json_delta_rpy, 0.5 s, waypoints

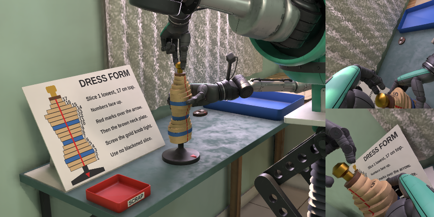R 404 104 189, -1 99 -17, 100 1 -1, 51, tips 15 13 124, 21 78 125, 4 79 125, -12 78 122, -27 78 110. L 407 93 299, 0 -2 -100, -74 67 -1, 34, tips 15 -22 125, 24 -71 125, 6 -71 126, -10 -41 66, -21 -39 59. Camera -295 1054 496, 60 -75 -27, -78 -62 -2

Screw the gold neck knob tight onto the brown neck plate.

{"right": {"position": {"x": 0.1, "y": 0.0, "z": 0.2}, "rotation": {"roll": 0.0, "pitch": 0.1, "yaw": 0.1}, "grip": 0.37, "thumb": {"thumb_x": 1.6, "thumb_y": 21.7, "thumb_z": -3.9}, "index": {"index_x": -0.5, "index_y": -10.4, "index_z": -1.0}, "middle": {"middle_x": 1.4, "middle_y": -5.4, "middle_z": -1.1}, "ring": {"ring_x": 0.2, "ring_y": -2.2, "ring_z": -0.3}, "little": {"little_x": -0.1, "little_y": -0.1, "little_z": 0.0}}, "left": {"position": {"x": 0.2, "y": 0.3, "z": -0.1}, "rotation": {"roll": 0.1, "pitch": -0.1, "yaw": -0.2}, "grip": 0.20, "thumb": {"thumb_x": 0.1, "thumb_y": -7.6, "thumb_z": 0.0}, "index": {"index_x": -0.7, "index_y": 8.6, "index_z": 0.9}, "middle": {"middle_x": 0.0, "middle_y": 8.7, "middle_z": 0.0}, "ring": {"ring_x": 0.0, "ring_y": 0.0, "ring_z": -0.5}, "little": {"little_x": 0.3, "little_y": 0.1, "little_z": -0.5}}}
